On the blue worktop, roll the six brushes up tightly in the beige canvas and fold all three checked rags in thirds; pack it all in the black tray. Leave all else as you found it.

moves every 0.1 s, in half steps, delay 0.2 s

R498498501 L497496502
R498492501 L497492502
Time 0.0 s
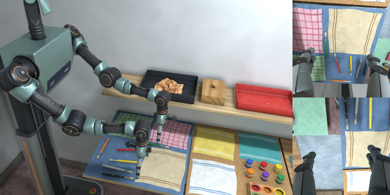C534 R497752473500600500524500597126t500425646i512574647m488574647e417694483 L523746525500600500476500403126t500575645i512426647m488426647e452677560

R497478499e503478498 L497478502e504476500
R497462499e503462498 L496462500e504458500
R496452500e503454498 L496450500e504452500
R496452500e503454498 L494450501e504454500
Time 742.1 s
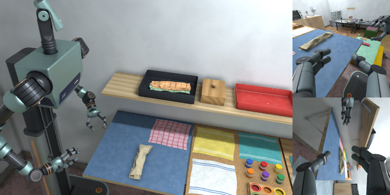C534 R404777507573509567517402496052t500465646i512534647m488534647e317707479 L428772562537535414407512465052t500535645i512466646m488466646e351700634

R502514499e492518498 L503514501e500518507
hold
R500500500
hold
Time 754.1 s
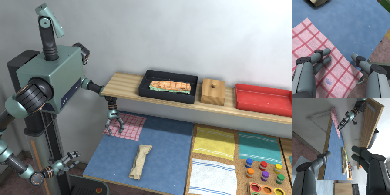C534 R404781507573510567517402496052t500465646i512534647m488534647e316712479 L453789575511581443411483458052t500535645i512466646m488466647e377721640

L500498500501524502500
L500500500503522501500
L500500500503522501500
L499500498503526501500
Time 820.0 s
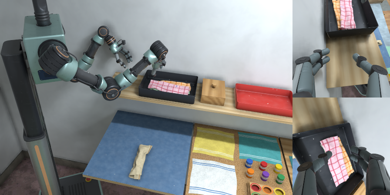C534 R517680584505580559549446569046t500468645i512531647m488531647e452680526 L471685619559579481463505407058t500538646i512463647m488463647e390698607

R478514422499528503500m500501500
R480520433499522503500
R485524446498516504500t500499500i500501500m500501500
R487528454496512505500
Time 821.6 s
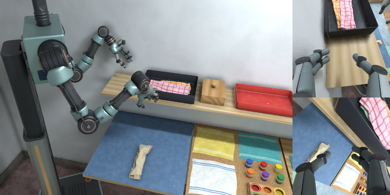C534 R505709540520588543582461541052t500465645i512534647m488534647e430697487 L471685619559579481463505407058t500538646i512463647m488463647e390698607

R488550475492516507500t500499500
R485566470490522510500m500501500
R483586466489528513500i500501500
R483594466486530512500m500501500
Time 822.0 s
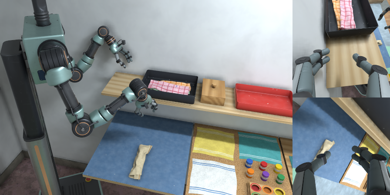C534 R503721535521591535589467532053t500464645i512535647m488535647e423699485 L471685619559579481463505407058t500538646i512463647m488463647e390698607

R482590469486528512500
R484588472486528512500
R485582474488526511500t500499500i500501500m500501500
R487574478490522510500
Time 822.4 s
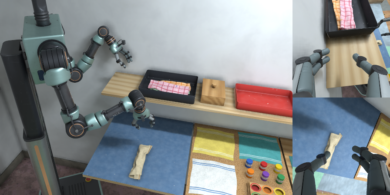C534 R500741527517596522597479514054t500464645i512535647m488535647e416701487 L471685619559579481463505407058t500538646i512463647m488463647e390698607

R487570478490522510500t500498500i500502500m500502500
R489564481490520510500
R488558484492518509500t500497500i500503500m500503500
R488550484492516507500
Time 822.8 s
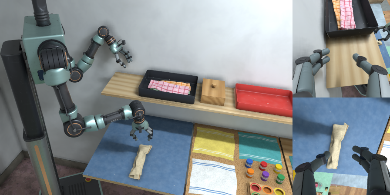C534 R497758522512599512599488498056t500463645i512536647m488536647e415701489 L471685619559579481463505407058t500538646i512463647m488463647e390698607

R490546483492516507500t500496500i500503500m500504500
R492540486494514506500
R490536487493512504500t500496500i500504500m500504500
R491532489495510503500
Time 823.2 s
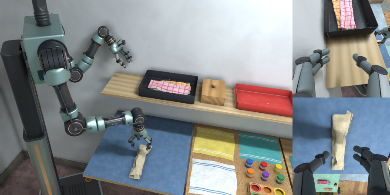C534 R495769518507600505599494486063t500459645i512539647m488539647e416701491 L471685619559579481463505407058t500538646i512463647m488463647e390698607

R492528491495510503500t500496500i500504500m500504500
R492526491495510503500t500494500i500507500m500506500
R493522492498508504500i500506500
R495512496m500504500
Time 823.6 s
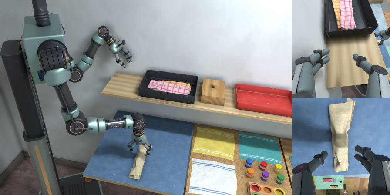C534 R494777516504600501598496479070t500456645i512543647m488543647e417701492 L471685619559579481463505407058t500538646i512463647m488463647e390698607

hold
hold
hold
hold
hold
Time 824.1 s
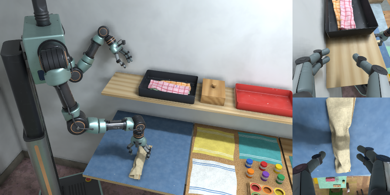C534 R493779515503600500597498476079t500451645i512548647m488548647e418701492 L471685619559579481463505407058t500538646i512463647m488463647e390698607

R500500500
hold
R498498501
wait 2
R497502499
R497506499
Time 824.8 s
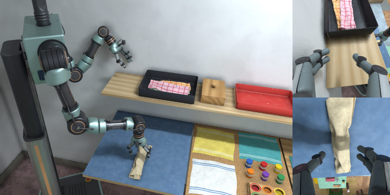C534 R493779515502600500597498476079t500451645i512548647m488548647e418701493 L471685619559579481463505407058t500538646i512463647m488463647e390698607

R500512500
R500518500497500499500
R497524499
R497526499
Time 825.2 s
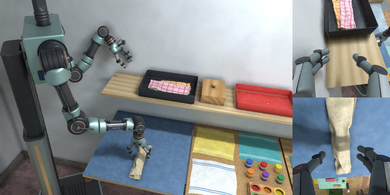C534 R493782515502600500597498476079t500451645i512548647m488548647e419701494 L471685619559579481463505407058t500538646i512463647m488463647e390698607

R497528499
R498526501t500501500i500499500m500499500
R497526499
R497520499
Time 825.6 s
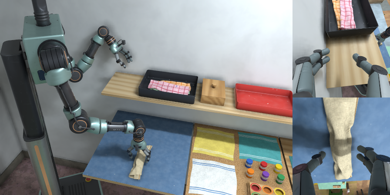C534 R493788515503600499597497476079t500451645i512548647m488548647e421701495 L471685619559579481463505407058t500538646i512463647m488463647e390698607

R497514499
R498508501
R498504501
hold
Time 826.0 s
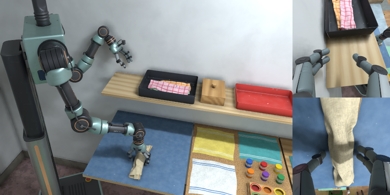C534 R493793515503600499597497476078t500452645i512547647m488547647e422700496 L471685619559579481463505407058t500538646i512463647m488463647e390698607

hold
Rt500502500i500497500m500497500
Rt500504500
Rt500510500i500492500m500492500
Rt500517499i500487499m500488499
Rm500489499
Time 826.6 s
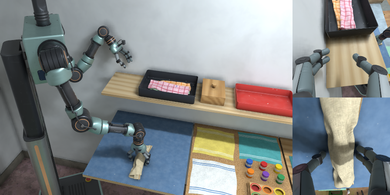C534 R493793515502600499597497476074t500454645i512545647m488545647e422700496 L471685619559579481463505407058t500538646i512463647m488463647e390698607

Rt500497500i500502500m500501500 L497498499
Rt500490501i500506501
Rt500487502
Rt500491501m500503500
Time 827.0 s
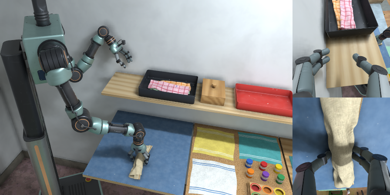C534 R493793515503600499597497476056t500464645i512537646m488537646e422700496 L471685619559579481463505407058t500538646i512463647m488463647e390698607

hold
Rt500501500i500498500m500498500
R497500499t500505500i500497500m500496500
Rt500511499i500492499m500492499
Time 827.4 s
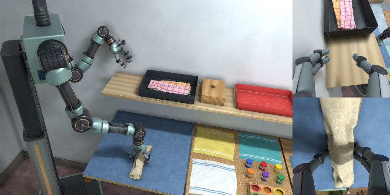C534 R493793515503600499597497476069t500455646i512541647m488541646e422700496 L471685619559579481463505407058t500538646i512463647m488463647e390698607

Rt500518497i500488498m500488498
Ri500489498m500489498
Rt500499501i500502501m500502501
Rt500492502
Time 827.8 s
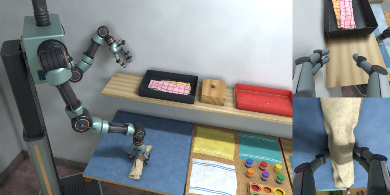C534 R493793515502600499597497476047t500468644i512532646m488532645e422700496 L471685619559579481463505407058t500538646i512463647m488463647e390698607

Rt500491502i500506501
Rt500494501
Rt500495501
Rt500499500
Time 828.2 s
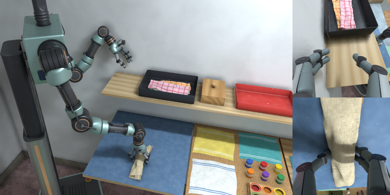C534 R493793515503600499597497476054t500464645i512535647m488535647e422700496 L471685619559579481463505407058t500538646i512463647m488463647e390698607

Rt500505500i500496500m500496500
Rt500512498i500492499m500492499
Rt500517496i500487498m500487498
Rt500514497i500489498m500489498
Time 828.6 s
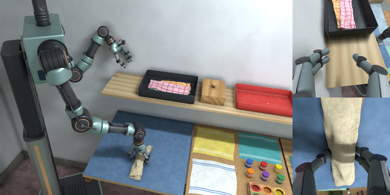C534 R493793515502600499597497476053t500464646i512534647m488534647e422700496 L471685619559579481463505407058t500538646i512463647m488463647e390698607

Rt500509498i500491499m500491499
Rt500506499
hold
Rt500509499i500493499m500492499
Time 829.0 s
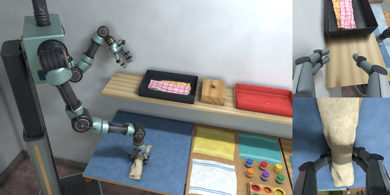C534 R493793515503600499597497476036t500474644i512527646m488527646e422700496 L471685619559579481463505407058t500538646i512463647m488463647e390698607

Rt500514497i500489498m500489498
Ri500488497m500488497
Rt500515496i500487497m500487497
Rm500487497
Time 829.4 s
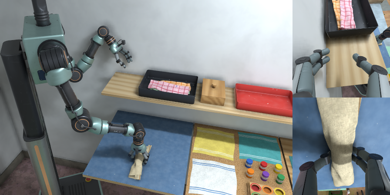C534 R493793515503600499597497476034t500475645i512526646m488526646e422700496 L471685619559579481463505407058t500538646i512463647m488463647e390698607

Rt500515495i500487497m500488497
hold
hold
Rm500488497
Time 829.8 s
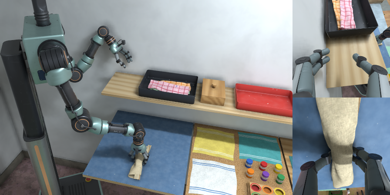C534 R493793515503600499597497476032t500476645i512525646m488524646e422700496 L471685619559579481463505407058t500538646i512463647m488463647e390698607

hold
hold
hold
hold
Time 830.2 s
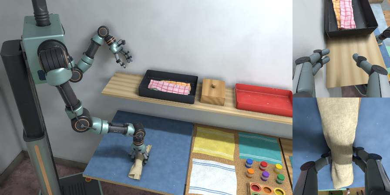C534 R493793515503600499597497476032t500476645i512525646m488524646e422700496 L471685619559579481463505407058t500538646i512463647m488463647e390698607

hold
hold
hold
hold
hold
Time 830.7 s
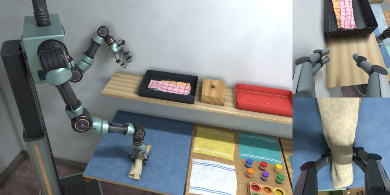C534 R493793515503600499597497476032t500476645i512525646m488524646e422700496 L471685619559579481463505407058t500538646i512463647m488463647e390698607

R497498499
R497496499
R497494499
R500492500
R500490500
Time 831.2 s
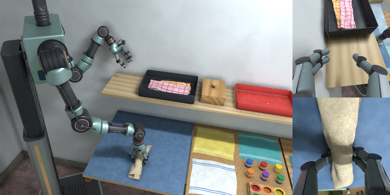C534 R493793515503600499597497476031t500476645i512525646m488524646e422700496 L471685619559579481463505407058t500538646i512463647m488463647e390698607

R500488500
R497488499
R498488501
R498486501
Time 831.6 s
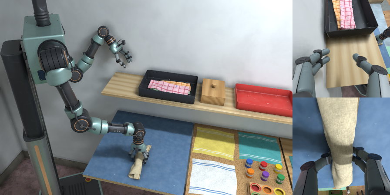C534 R493791515503600499597497476031t500476645i512525646m488524646e421701495 L471685619559579481463505407058t500538646i512463647m488463647e390698607

R498486501
R499486498
R499486498
R497486499
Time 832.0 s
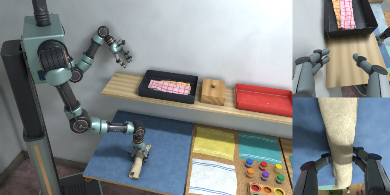C534 R493788515503600499597497476031t500476645i512525646m488524646e420701495 L471685619559579481463505407058t500538646i512463647m488463647e390698607

hold
hold
hold
hold
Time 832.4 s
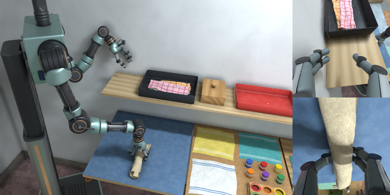C534 R493787515503600499597497476031t500476645i512525646m488524646e419701494 L471685619559579481463505407058t500538646i512463647m488463647e390698607

hold
hold
R498490501
R498482501
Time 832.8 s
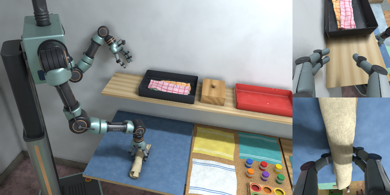C534 R493787515503600499597497476031t500476645i512525646m488524646e420701494 L471685619559579481463505407058t500538646i512463647m488463647e390698607

R498478501
R498476501
R500476500
R500476500
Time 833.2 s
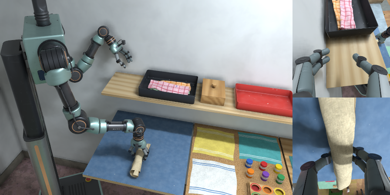C534 R493783515503600499597497476031t500476645i512525646m488524646e418701494 L471685619559579481463505407058t500538646i512463647m488463647e390698607

R500474500
R500470500
R501468502
R501468502
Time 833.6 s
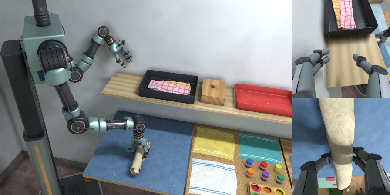C534 R494778515503600499597497476031t500476645i512525646m488524646e418701493 L471685619559579481463505407058t500538646i512463647m488463647e390698607

R501472502
R500476500
R498482501
R498488501
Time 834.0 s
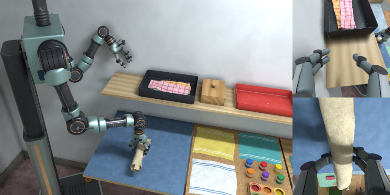C534 R494772515503600499597497476031t500476645i512525646m488524646e417701492 L471685619559579481463505407058t500538646i512463647m488463647e390698607

R498492501
hold
hold
hold
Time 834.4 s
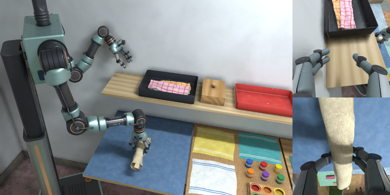C534 R494770515503600499597497476031t500476645i512525646m488524646e417701492 L471685619559579481463505407058t500538646i512463647m488463647e390698607

hold
hold
hold
hold
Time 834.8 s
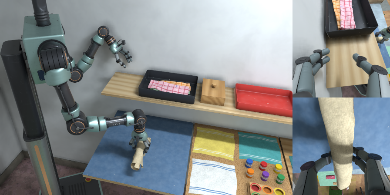C534 R494770515503600499597497476031t500476645i512525646m488524646e417701492 L471685619559579481463505407058t500538646i512463647m488463647e390698607

hold
hold
hold
hold
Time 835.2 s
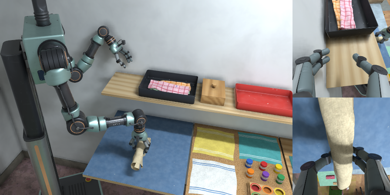C534 R494770515503600499597497476031t500476645i512525646m488524646e417701492 L471685619559579481463505407058t500538646i512463647m488463647e390698607

hold
hold
hold
hold
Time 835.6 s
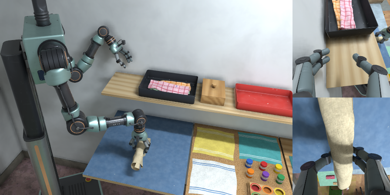C534 R494770515503600499597497476031t500476645i512525646m488524646e417701492 L471685619559579481463505407058t500538646i512463647m488463647e390698607

hold
R502492499500504500500
R508488498500508500500
R513486499500510500500
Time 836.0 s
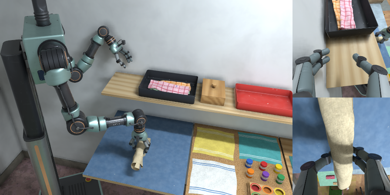C534 R494770515503600499597497475031t500476645i512525646m488524646e418701492 L471685619559579481463505407058t500538646i512463647m488463647e390698607

R512486500500510500500
R511484498500510500500
R511482498500512500500
R513480499500512500500
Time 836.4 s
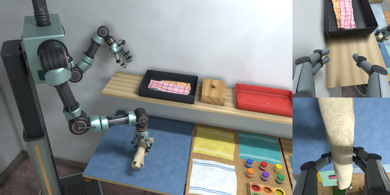C534 R497767515502600499595497468031t500476645i512525646m488524646e420700492 L471685619559579481463505407058t500538646i512463647m488463647e390698607

R514480501500512500500
R514478501500514500500
R517476502500516500500
R517474502500516500500
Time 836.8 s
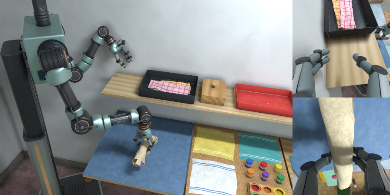C534 R501763515502600499591497459031t500476645i512525646m488524646e424700492 L471685619559579481463505407058t500538646i512463647m488463647e390698607

R520472502500516500500
R521468504500518500500
R521466504500520500500
R522462506500522500500
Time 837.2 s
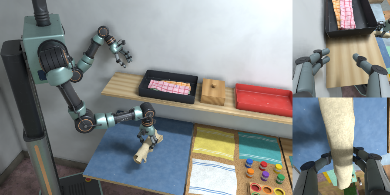C534 R506758516502600498585498448031t500476645i512525646m488524646e428698493 L471685619559579481463505407058t500538646i512463647m488463647e390698607

R522460506501522502500t500510497i500490498m500490498
R525458507501524502500t500507498i500492498m500493498
R526456508500524500500t500508498m500492498
R526452508500526500500i500492498m500492498
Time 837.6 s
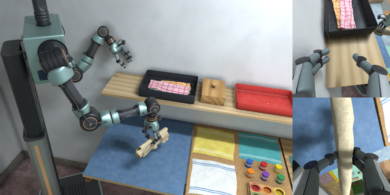C534 R511750517501600499575499434012t500487642i512515645m488515645e435696495 L471685619559579481463505407058t500538646i512463647m488463647e390698607

R527448510503528501500t500509497
R527446510504528502500t500510497i500491498m500491498
R527444510505528504500i500491497m500491497
R526442508507528505500t500511496i500490497m500490497
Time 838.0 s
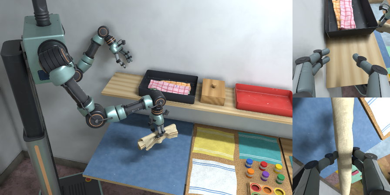C534 R517739519500600500560500420012t500487643i512515645m488515645e442692496 L471685619559579481463505407058t500538646i512463647m488463647e390698607

R527440510513530506500
R525442511516530507500m500489496
R526440513517530506500t500512495i500489496
R524440514519528505500
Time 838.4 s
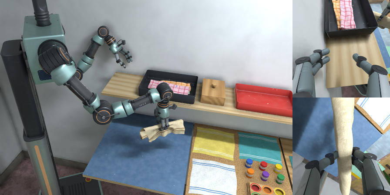C534 R524727522496600509540510409011t500486643i512515646m488515646e451687496 L471685619559579481463505407058t500538646i512463647m488463647e390698607

R524436514520528507500
R522438515522528506500
R522438517521526504500
R518438519520526502500
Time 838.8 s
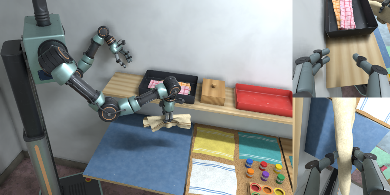C534 R530714525495597525519525405011t500486644i512515646m488515646e458680493 L471685619559579481463505407058t500538646i512463647m488463647e390698607

R517436525519526501500
R514436531516526500500
R512434537512524500500
R509432543509522499500
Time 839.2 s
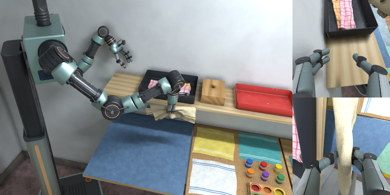C534 R534701531500592538500538408011t500486644i512515646m488515646e462677491 L471685619559579481463505407058t500538646i512463647m488463647e390698607

R506436550506520499500
R507440552506518499500
R506442554504516500500
R507448556503514498500
